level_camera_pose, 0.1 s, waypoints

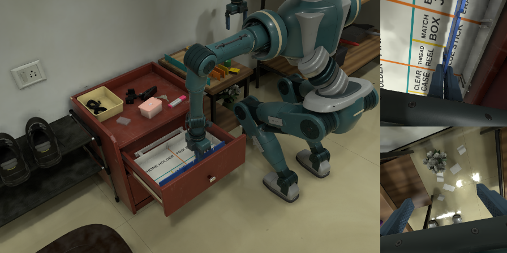R 208 788 1839, 1 100 0, 83 0 55, 110. L -31 1027 1031, 0 100 0, 63 0 -77, 4. Base. Camera 1386, -4 64 77, 100 7 0
R552697710501600500583500555110 L492757508500600500563500423004 B500500500

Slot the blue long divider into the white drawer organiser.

R552697710500600500583500556110 L492760508500600500563500422000
